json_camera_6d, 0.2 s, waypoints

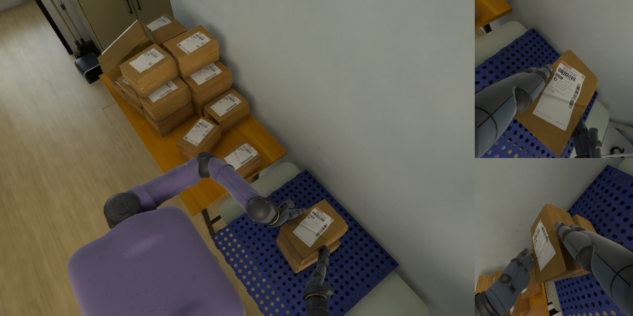R 211 291 965, -49 -74 46, 71 -3 70, 26, tips 51 88 63, 26 130 84, 7 130 84. L 216 236 1002, 72 70 5, -18 25 -95, 27, tips 51 -88 63, 26 -131 83, 7 -131 83. Camera 1198, -4 -51 -86
{"right": {"position": [0.211, 0.291, 0.965], "rotation": [0.506, -0.674, -0.538, 0.711, -0.028, 0.703], "gripper": 0.026, "thumb": [0.051, 0.088, 0.063], "index": [0.026, 0.130, 0.084], "middle": [0.007, 0.130, 0.084]}, "left": {"position": [0.216, 0.236, 1.002], "rotation": [0.676, -0.672, -0.303, -0.175, 0.253, -0.951], "gripper": 0.027, "thumb": [0.051, -0.088, 0.063], "index": [0.026, -0.131, 0.083], "middle": [0.007, -0.131, 0.083]}}

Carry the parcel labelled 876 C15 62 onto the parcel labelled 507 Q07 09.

{"right": {"position": [0.208, 0.297, 0.970], "rotation": [0.506, -0.682, -0.528, 0.707, -0.022, 0.707], "gripper": 0.011, "thumb": [0.051, 0.088, 0.064], "index": [0.026, 0.116, 0.098], "middle": [0.007, 0.116, 0.098]}, "left": {"position": [0.217, 0.248, 0.995], "rotation": [0.682, -0.664, -0.306, -0.219, 0.213, -0.952], "gripper": 0.012, "thumb": [0.051, -0.088, 0.064], "index": [0.026, -0.116, 0.097], "middle": [0.007, -0.116, 0.097]}}
